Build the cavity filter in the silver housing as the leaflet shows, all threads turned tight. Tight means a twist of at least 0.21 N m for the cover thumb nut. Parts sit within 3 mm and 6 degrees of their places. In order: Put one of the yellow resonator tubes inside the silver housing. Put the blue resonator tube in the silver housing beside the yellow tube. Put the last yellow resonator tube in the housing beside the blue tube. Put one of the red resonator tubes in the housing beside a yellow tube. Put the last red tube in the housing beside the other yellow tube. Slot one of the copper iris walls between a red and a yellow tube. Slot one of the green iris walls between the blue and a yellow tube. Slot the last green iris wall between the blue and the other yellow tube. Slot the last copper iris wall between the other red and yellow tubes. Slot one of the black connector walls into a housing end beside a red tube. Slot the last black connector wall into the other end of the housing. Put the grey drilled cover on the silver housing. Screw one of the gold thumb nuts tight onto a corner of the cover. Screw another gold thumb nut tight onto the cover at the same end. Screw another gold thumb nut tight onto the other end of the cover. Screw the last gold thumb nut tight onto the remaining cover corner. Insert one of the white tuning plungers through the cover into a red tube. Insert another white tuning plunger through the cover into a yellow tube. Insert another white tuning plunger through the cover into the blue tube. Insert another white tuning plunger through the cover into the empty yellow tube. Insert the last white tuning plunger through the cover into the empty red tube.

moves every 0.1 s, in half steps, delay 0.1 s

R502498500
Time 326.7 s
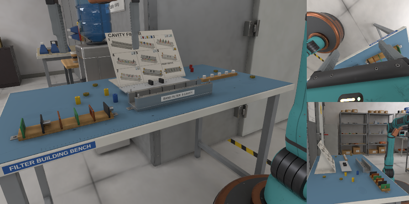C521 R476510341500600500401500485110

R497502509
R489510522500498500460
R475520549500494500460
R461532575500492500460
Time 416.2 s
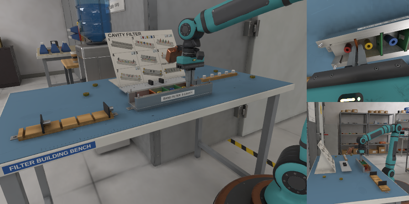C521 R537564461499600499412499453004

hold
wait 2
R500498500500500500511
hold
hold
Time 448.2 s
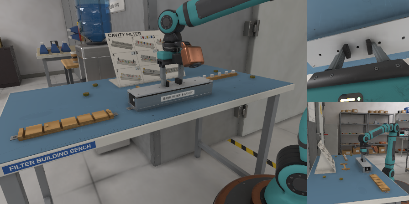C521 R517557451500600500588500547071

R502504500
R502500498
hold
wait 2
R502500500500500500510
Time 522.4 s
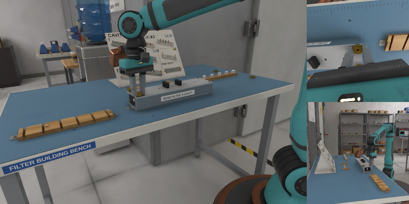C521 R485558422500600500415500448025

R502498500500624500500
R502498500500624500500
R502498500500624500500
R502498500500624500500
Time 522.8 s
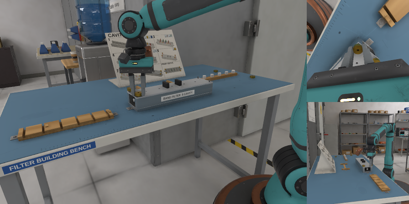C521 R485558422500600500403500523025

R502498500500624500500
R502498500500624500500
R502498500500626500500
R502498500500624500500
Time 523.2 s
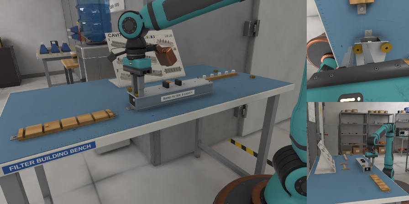C521 R485558423500600500447500585025

R502498500500598500500
R502498498500554500500
hold
hold
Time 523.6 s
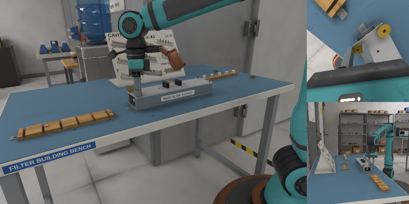C521 R485559423500600500498500600025

hold
R502496500500500500511
hold
hold
hold
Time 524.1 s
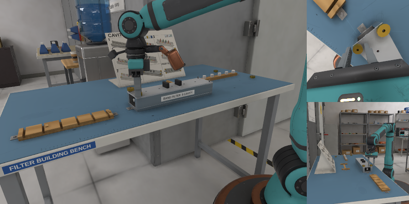C521 R485558423500600500498500600036

R504498497500490500500
R504498497500452500500
R502498498500412500500
R502498498500386500500
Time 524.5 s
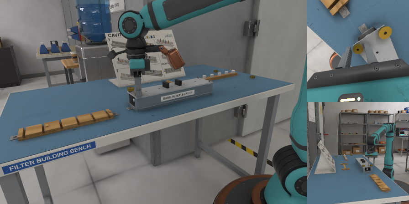C521 R485558423500600500482500598036

R502498500502378500500
R502498500502376500500
R502496498500374500500
R502498498500374500500
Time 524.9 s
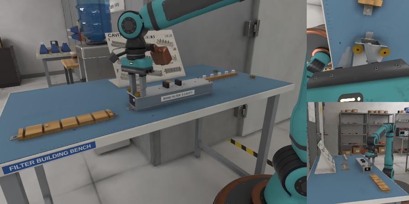C521 R485559423501600500419501558036

R502498498500376502500
R502498500500376502500
R504496499500376502500
R502496500500376502500
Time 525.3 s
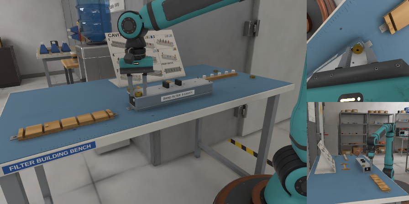C521 R484559423500600500401500483036

R502496498500376502500
R502498498500376500500
R502498498500376500500
R502498500500376500500
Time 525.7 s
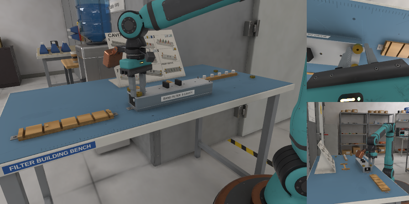C521 R485558423500600500442500418036

R502498500500376502500
R504498499500376500500
R504498497500376500500
R502496498498376500500
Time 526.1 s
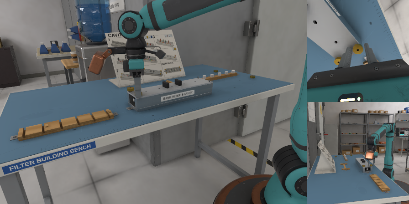C521 R485559423500600501517501401036

R502496498498386500500
R502496500498424500500
R502498500
R502498500500492500500
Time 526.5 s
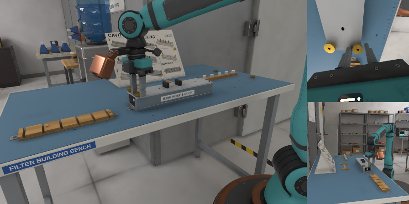C521 R485558423500600500571500430036

R502498498500500500464
R502498498
hold
hold
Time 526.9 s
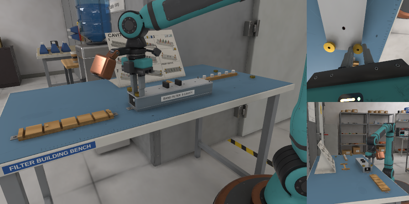C521 R485558423500600500572500430025

R502498498500510500500
R502498498500550500500
R502498498500592500500
R502498498500620500500
R502498498500626500500
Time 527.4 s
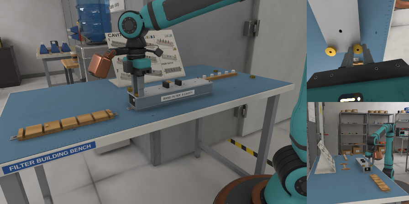C521 R485558423500600500551500414025

R502498498500628500500
R502498500500628500500
R502498500500628500500
R502498498500628500500
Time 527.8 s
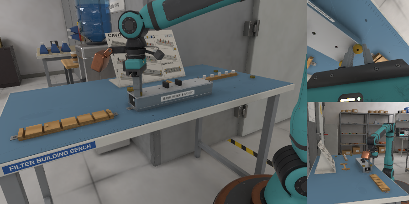C521 R485558423500600500473500404025

R502498498500630500500
R502498498500630500500
R502498498500628500500
R502498498500628500500
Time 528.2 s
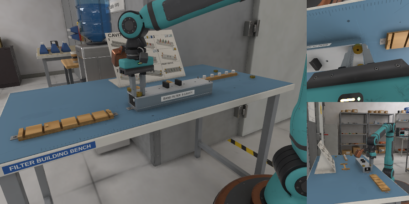C521 R485558423500600500412500453025

R502498500500628500500
R502498500500628500500
R502498500500628500500
R502498498500618500500
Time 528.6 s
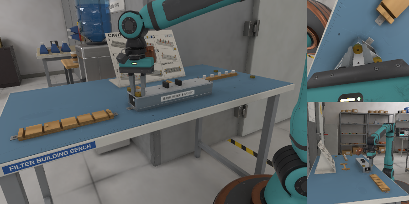C521 R485559423500600500405500532025

R502498498500580500500
R502498498500538500500
hold
hold
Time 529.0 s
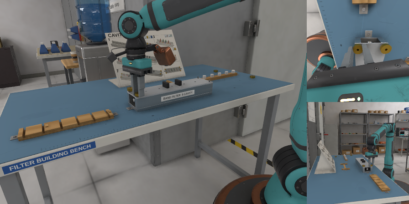C521 R485559423500600500435500576025

hold
R502498500500520500500
R502498500500538500500
R502498500500536500500
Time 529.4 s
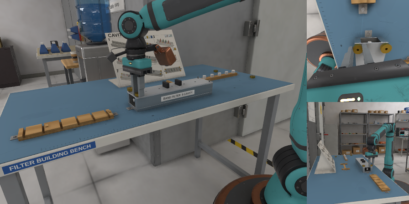C521 R485559423500600500438500578025

hold
hold
hold
R502498498500502500515
hold
